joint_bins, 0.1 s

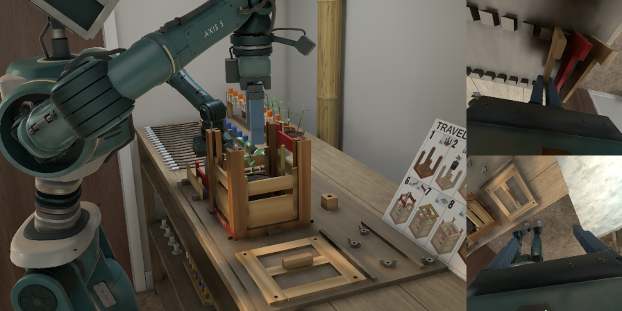R joints 125 56 -97 96 113 -110 43, 423 -299 396, -1 0 -100, 0 -100 0, 110. L joints 97 72 -122 124 72 -82 -17, 326 358 68, -7 25 -97, -95 -30 -1, 7. Torso joints 469. Base. Camera 375 -1131 638, 1 94 -33, 100 -3 -4

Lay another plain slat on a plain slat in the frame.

128 128 128 128 128 128 128 255 134 129 134 129 138 119 130 0 128 128 128 128
